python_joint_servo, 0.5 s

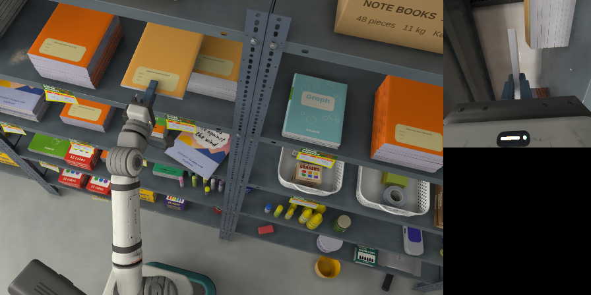R joints -15 -12 68 -26 35 111, 513 65 1520, 100 1 3, 3 0 -100, 9. Torso joints 306. Camera -23 -230 2345, 44 8 -89, 25 -97 4
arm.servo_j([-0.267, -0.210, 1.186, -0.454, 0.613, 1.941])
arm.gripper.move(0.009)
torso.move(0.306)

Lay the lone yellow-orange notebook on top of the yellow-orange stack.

arm.servo_j([0.046, -0.191, 1.126, -0.021, 0.636, 1.593])
arm.gripper.move(0.001)
